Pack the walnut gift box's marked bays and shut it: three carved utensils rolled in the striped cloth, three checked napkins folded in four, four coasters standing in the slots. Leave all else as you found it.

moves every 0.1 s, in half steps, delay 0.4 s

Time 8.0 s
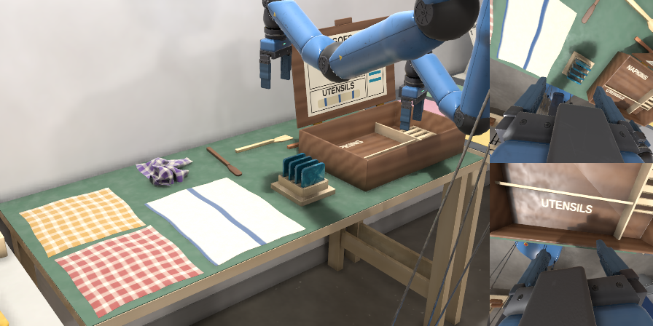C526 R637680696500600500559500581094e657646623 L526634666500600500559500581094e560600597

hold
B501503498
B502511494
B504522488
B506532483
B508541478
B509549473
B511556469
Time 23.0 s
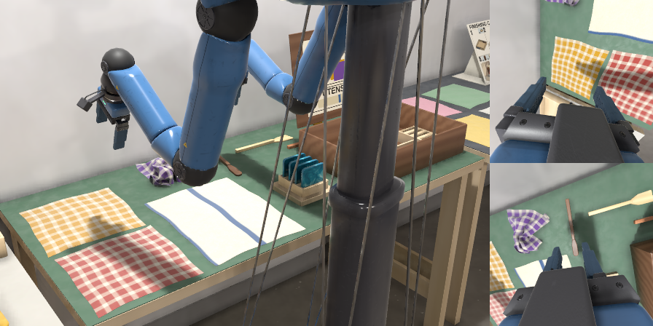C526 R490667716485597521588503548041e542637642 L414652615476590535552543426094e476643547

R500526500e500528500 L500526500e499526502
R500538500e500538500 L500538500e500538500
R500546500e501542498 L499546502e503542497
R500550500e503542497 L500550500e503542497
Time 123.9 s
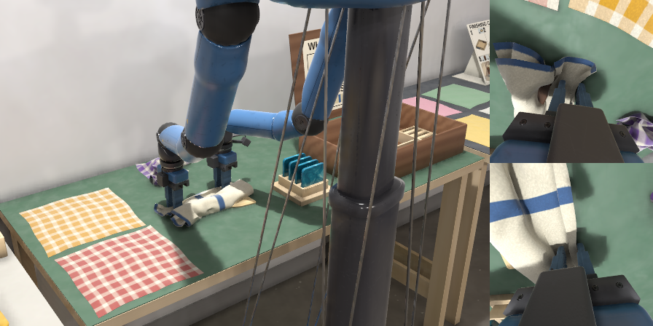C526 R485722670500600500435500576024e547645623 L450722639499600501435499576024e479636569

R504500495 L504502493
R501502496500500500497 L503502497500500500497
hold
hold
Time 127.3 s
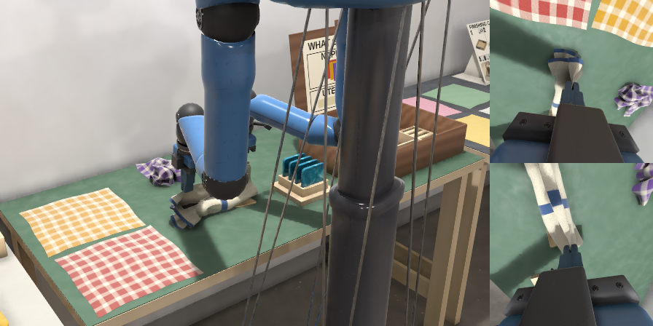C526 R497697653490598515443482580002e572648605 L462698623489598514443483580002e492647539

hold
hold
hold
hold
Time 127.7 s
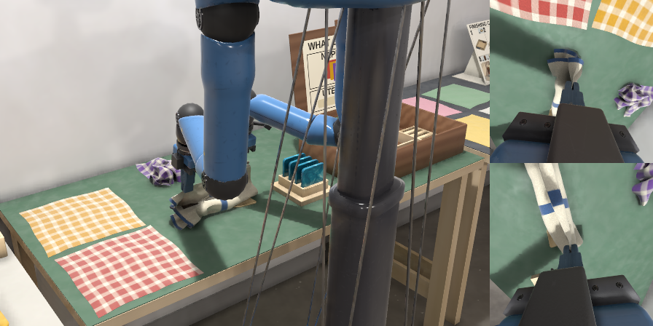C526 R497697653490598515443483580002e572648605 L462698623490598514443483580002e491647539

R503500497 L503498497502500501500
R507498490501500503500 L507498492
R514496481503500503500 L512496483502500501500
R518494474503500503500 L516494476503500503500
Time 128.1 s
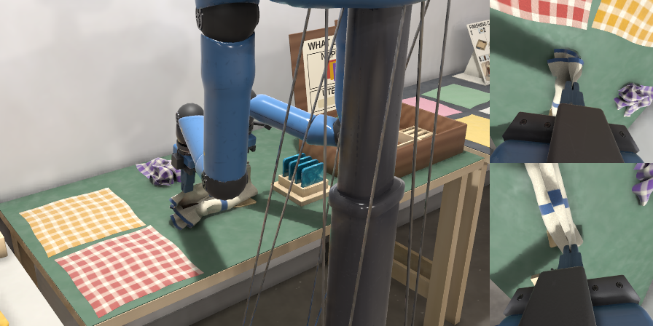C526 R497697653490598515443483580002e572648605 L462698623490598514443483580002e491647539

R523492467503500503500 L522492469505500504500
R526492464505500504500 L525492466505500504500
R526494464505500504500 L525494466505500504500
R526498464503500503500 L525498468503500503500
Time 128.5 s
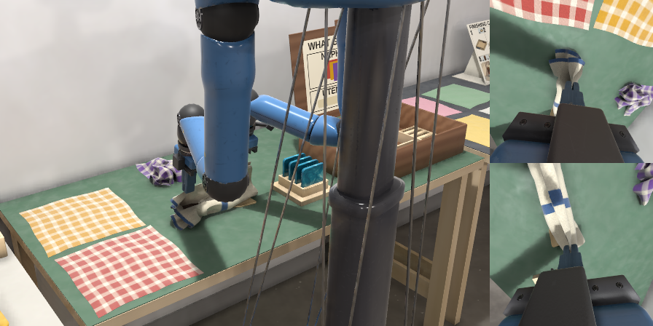C526 R499697651489598516443481580002e575648603 L463698621489598515443482580002e492648536

R526506464502500501500 L523506467
R525512466 L523512467
R525516466 L525516468
R526520464 L523518465
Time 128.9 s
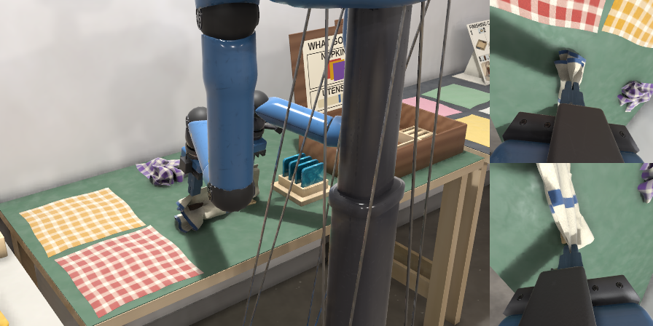C526 R504695643487597519444477579002e584646600 L468696614486597519444477579002e495648526

R525522466 L523520467
R525522468 L522522469
R522528469498500499500 L521526471
R519532472496500499500 L519528472499500497500
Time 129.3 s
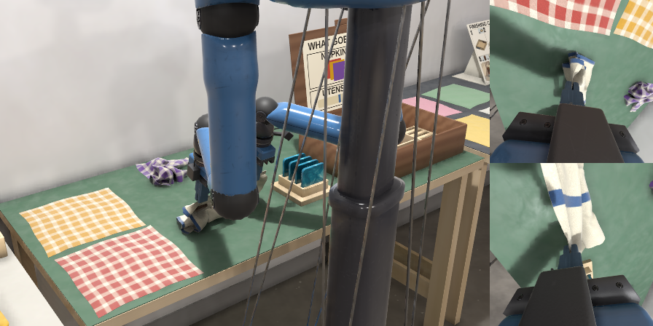C526 R510697635487597520444476579002e593644599 L474699607486597519444476579002e497648517

R515532478496500499500 L515528478497500497500
R514528481496500499500 L514524481497500497500
R510520486 L510518486
R505510491 L507510492
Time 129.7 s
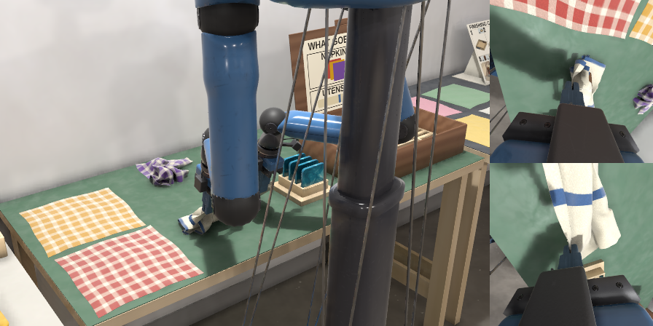C526 R515703628487597520444476579002e601641600 L478704600486597519444476579002e498646510

R504504495 L503504497498500499500
hold
hold
hold
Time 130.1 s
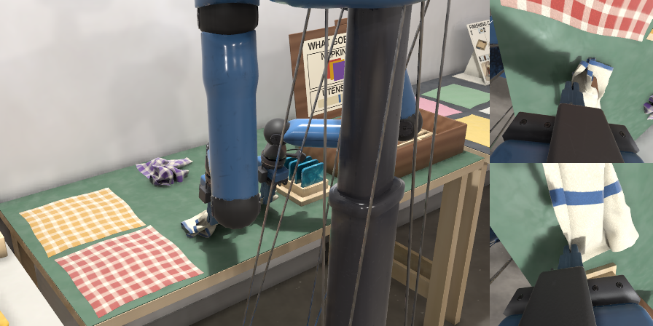C526 R518709624488598517444479580002e603640602 L481709596487598518444478580002e497646506

hold
R500500500501500498500
hold
hold
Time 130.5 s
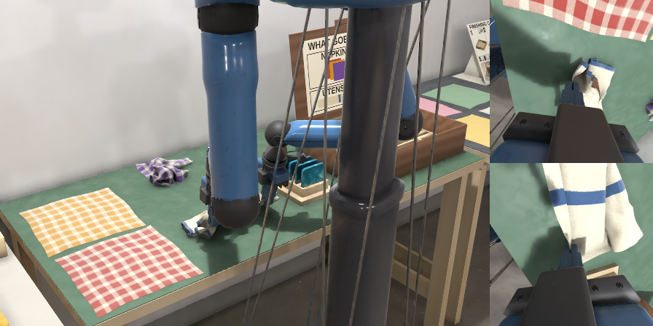C526 R518710623488598517444479580002e604640602 L482710595488598517443479580002e497646506

hold
hold
hold
hold
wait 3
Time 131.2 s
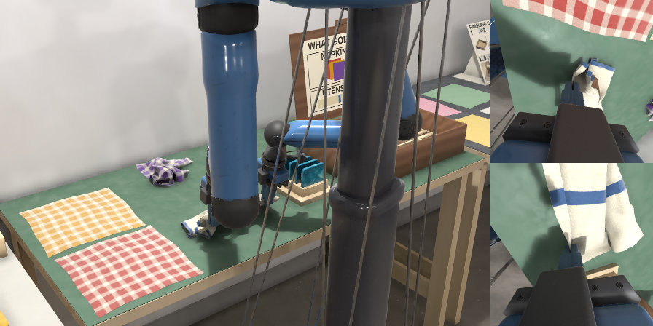C526 R518710623489598517443479580002e603640603 L482710595488598517443479580002e497646506

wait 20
R500498500
R497496501 L497498501502500501500
R496494505501500503500 L496494505
R493488510 L493486510501500503500
R491482514504500501500 L489482515503500503500
R486476519505500504500 L486478519503500503500
R485474522505500504500 L485474521505500504500
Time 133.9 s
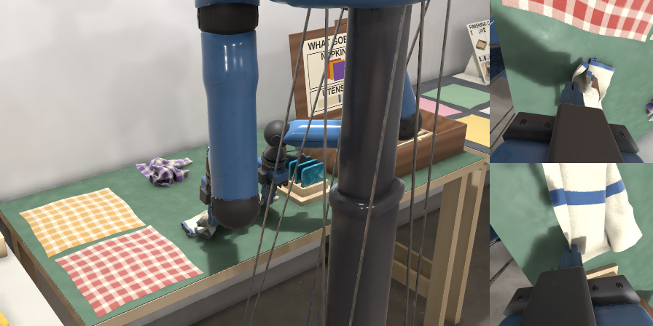C526 R518709623489598517443479580002e603641602 L482709596488598517444479580002e497646506

R485474522505500504500 L485474521505500504500
R485474521505500504500 L485474521505500504500
R485474521505500504500 L485472522505500504500
R483472522505500504500 L483474522505500504500
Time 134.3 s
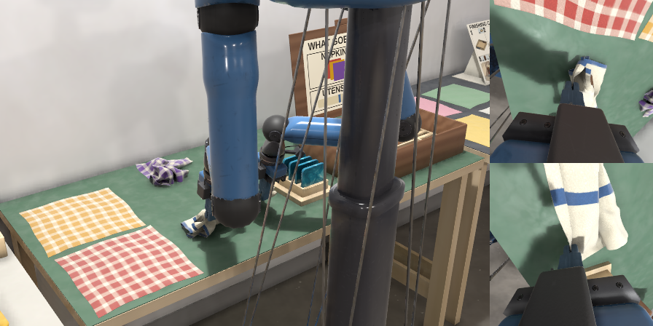C526 R516706626486597520444476579002e602641601 L479706599486597519444476579002e498646508

R483472522505500504500 L483474522
R485474521505500504500 L485474522505500504500
R485474521505500504500 L485472522505500504500
R485474522505500504500 L485474521505500504500
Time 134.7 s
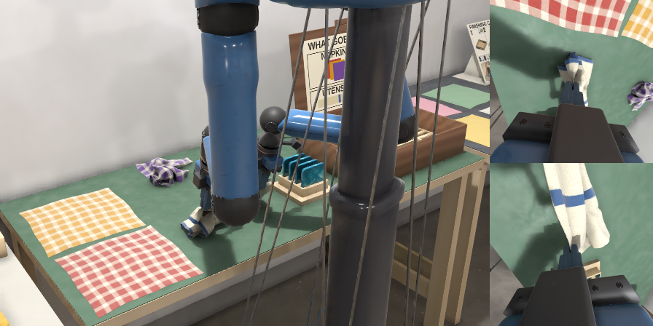C526 R513700631484596523445472578002e600642600 L476700603483596523445472578002e498647511

R485474522506500502500 L485474521505500504500
R485472521506502502500 L485472522505500504500
R485472521505502504500 L485472522505500504500
R483474522505500504500 L485474521505500504500
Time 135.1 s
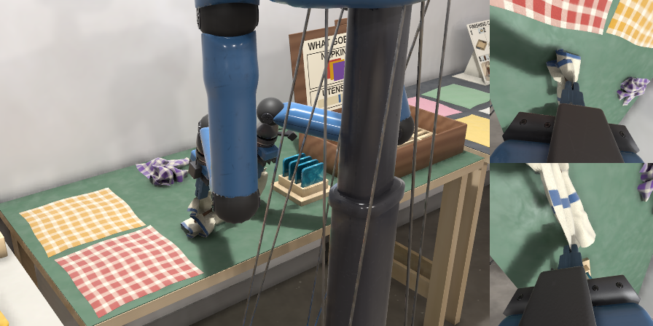C526 R509694636481595526445468577002e597643599 L472694608481595526446468577002e497647515

R485474521505500504500 L485474521505500504500
R485472521505500504500 L485472521505500504500
R486470519505500504500 L486470519505500504500
R489470515505500504500 L486468517505500504500
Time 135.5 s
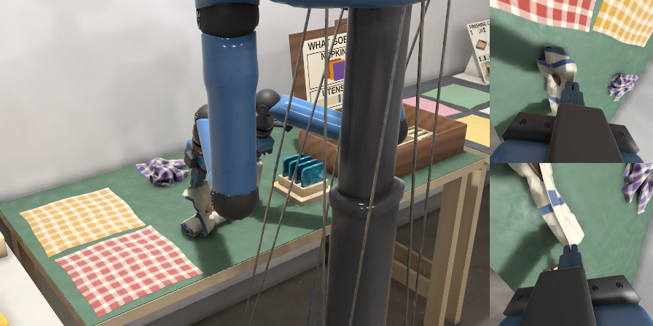C526 R506688641479593530447464576002e593644599 L469688613479593530446463576002e497648519

R491466514507500504500 L490466514505498504500
R492466512507500504500 L493466510505498504500
R493468508505500504500 L493468508505500504500
R494474506505500504500 L493472508505500504500
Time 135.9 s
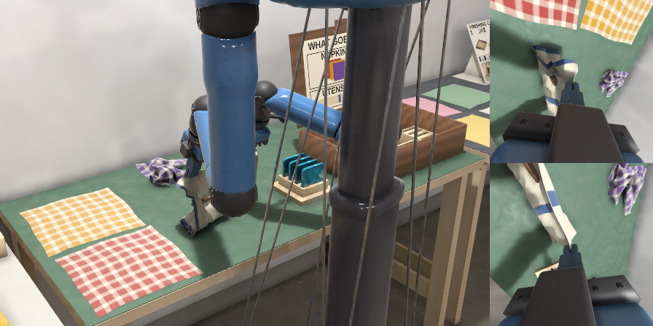C526 R502682645477591533447459575002e590645599 L466682618476591533448459575002e496648522

R496482505 L496482505503500503500
R499488504 L499490504
R499494502 L499494502
hold
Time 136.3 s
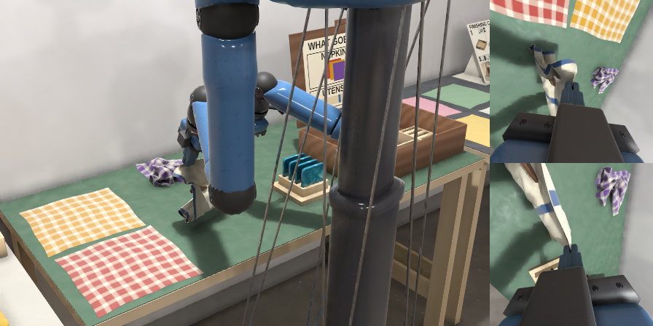C526 R501675648474589537449455573002e588645600 L464675620474589537448455573002e496648525

hold
hold
hold
hold
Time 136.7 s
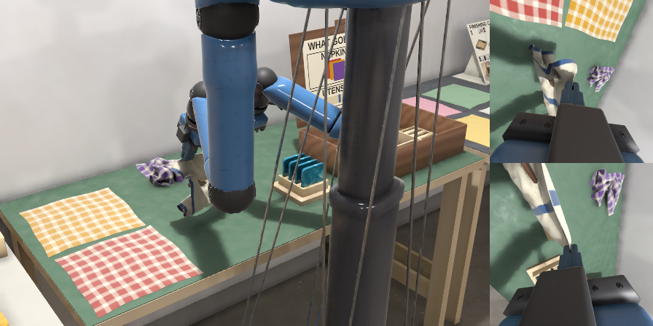C526 R500672649473588538449453572002e587646600 L463672621473588538449453572002e495648526

hold
hold
hold
R499498504 L499500502
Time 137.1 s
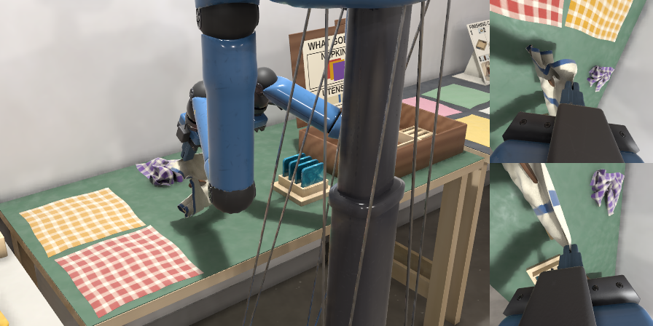C526 R500672649473588538449453572002e587646600 L463672621473588538449453572002e495648526

R496498507 L497500503
R490500512 L493498508
R486502519 L491498514
R482502524498500499500 L488500517
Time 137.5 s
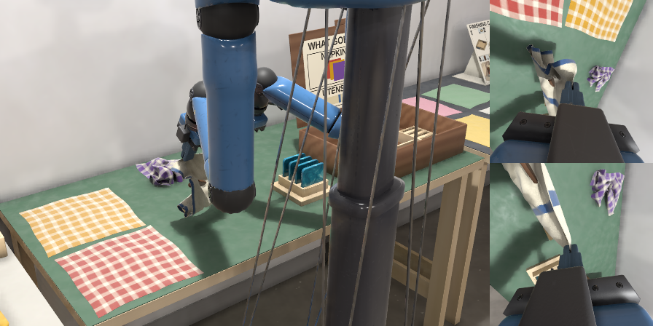C526 R500672649473588538449453572002e587646600 L463672621473588538449453572002e495648526

R480502525 L486500519502500501500
R480502525 L485500521
R479500527500500500500 L487500521
R479500527499500497500 L488500519
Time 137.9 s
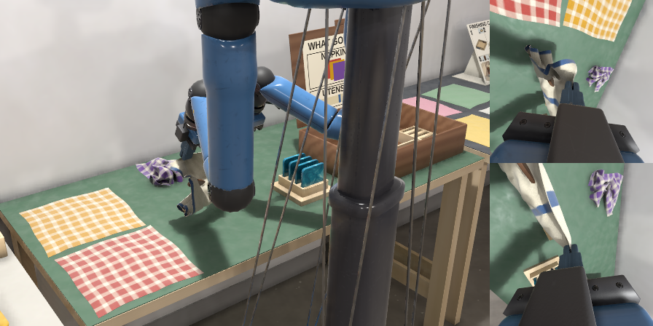C526 R498672652473588538449453572002e584646601 L462672623473588538449453572002e495648528

R480502525 L487498521
R480502525498500499500 L487500521
R480504525498500499500 L488498519
R482506526499500497500 L486500519
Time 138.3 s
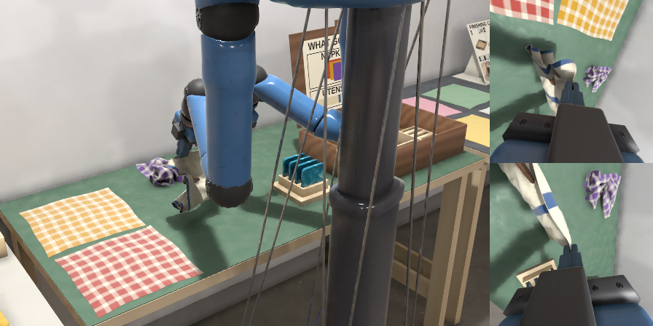C526 R493673658474589537449454573002e577648603 L459673628473588538449453572002e494648532

R482508526497500497500 L486500519
R482510526 L488500519
R482510526496500499500 L488502519
R482508526496500499500 L486502519
